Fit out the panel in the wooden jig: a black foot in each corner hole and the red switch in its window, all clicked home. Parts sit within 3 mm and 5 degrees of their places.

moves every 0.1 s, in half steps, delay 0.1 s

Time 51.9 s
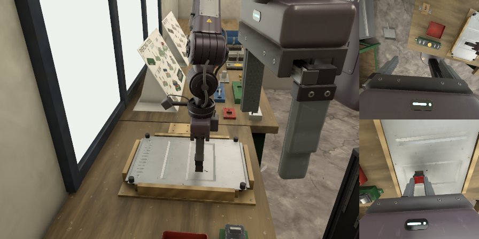C529 R513616406501600500510500600024e520496461 L522538310500600500493500600110e596461291

R502518502
R502514502
R502512502
hold
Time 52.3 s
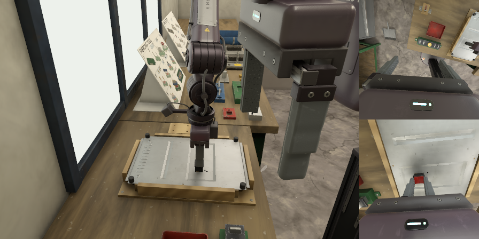C529 R513621406501600500510500600024e519499460 L522538310500600500493500600110e596461291

R502506502
hold
hold
R504500502
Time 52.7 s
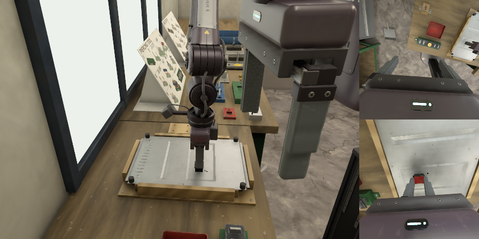C529 R513622406501600500510500600024e519500460 L522538310500600500493500600110e596461291

R504514502500500502500
R502528502
R502530500
R502524502
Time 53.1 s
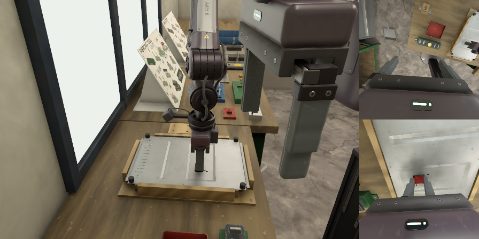C529 R513625406500600500509500600024e518502459 L522538310500600500493500600110e596461291

R502524502
hold
hold
R502524502
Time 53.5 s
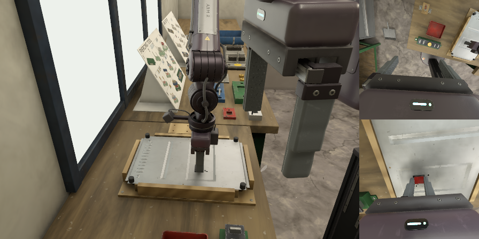C529 R513625406500600500510500600024e518502458 L523538310500600500493500600110e596461291

hold
R502512502
R502502502500500498513
R502500502
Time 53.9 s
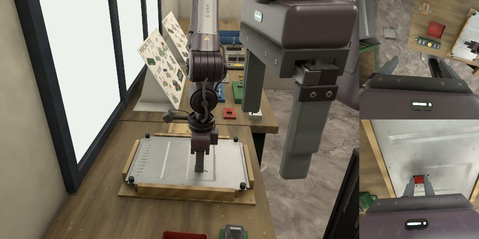C529 R513625406500600500510500600024e518502458 L522539310500600500493500600110e595461292

hold
hold
hold
hold
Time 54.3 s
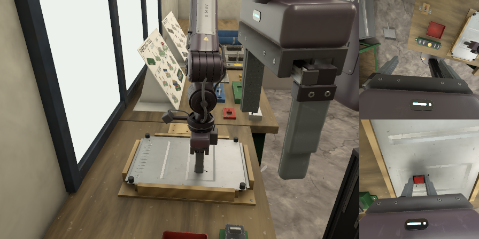C529 R513625406501600500510500600037e518502458 L522538310500600500493500600110e596461292

R502496502
R502482502
R502466502
R502446502
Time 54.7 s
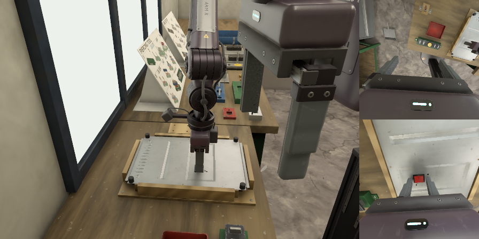C529 R513623406501600500509500600037e518501459 L522538310500600500493500600110e596461291

R502430502
R500420502
R498420502
R498424502e523450513
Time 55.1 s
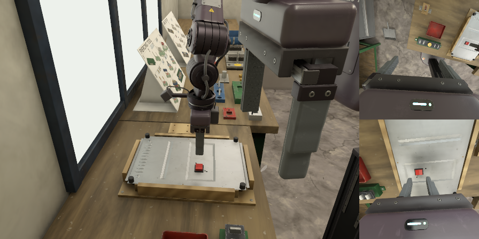C529 R513607406501600500509500600037e521492463 L522538310500600500493500600110e596461291

R498432502
R498448500
R500466502
R500482502
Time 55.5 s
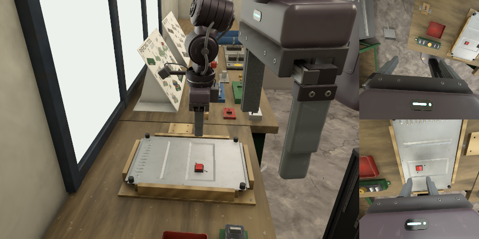C529 R512594406501600500510500600037e526482466 L522538310500600500493500600110e596461291

hold
hold
hold
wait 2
R504500504
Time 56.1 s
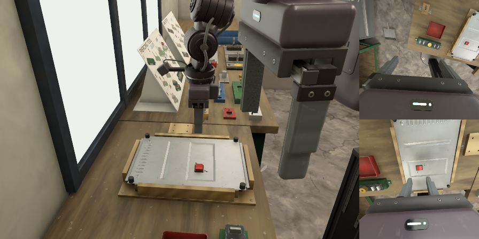C529 R511592406501600500509500600037e527481467 L522538310500600500493500600110e596461291

hold
hold
R502500502
hold
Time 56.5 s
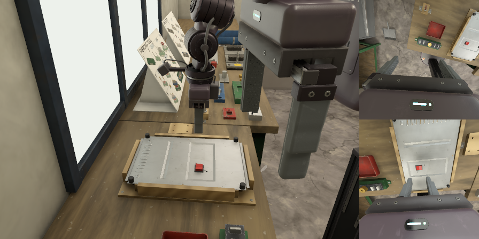C529 R512593406501600500509500600037e527481467 L522538310500600500493500600110e596461291

hold
hold
hold
hold
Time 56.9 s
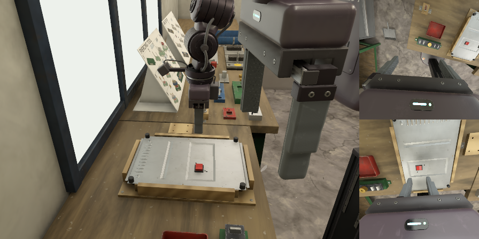C529 R512593406501600500509500600037e527481467 L522538310500600500493500600110e596461291

hold
hold
hold
hold
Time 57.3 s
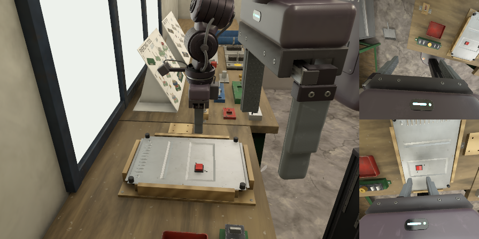C529 R512593406501600500509500600037e527481467 L522538310500600500493500600110e596461291

done
